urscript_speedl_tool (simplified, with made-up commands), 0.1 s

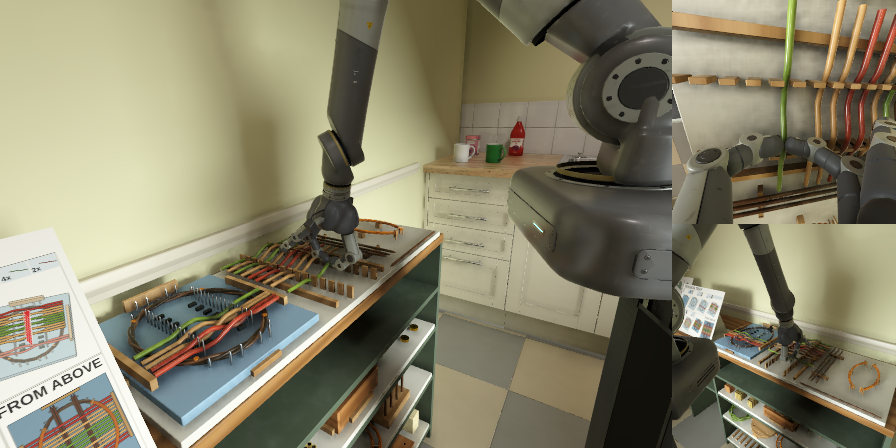R -29 349 780, -13 98 18, -81 -21 55, 1, tips 0 -13 158, 30 117 163, 0 11 159, -30 112 167. Base. Camera 390, -1 31 95, 100 4 0

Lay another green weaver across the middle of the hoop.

speedl(in_tool([-0.002, 0.009, -0.032, 0.00, 0.00, 0.00]), a=5)
rq_move(255)
set_thumb([0.000, 0.000, 0.000])
set_index([0.000, 0.000, 0.000])
set_middle([0.000, 0.000, 0.000])
set_ring([0.000, 0.000, 0.000])
set_base([0.000, 0.000, 0.00])
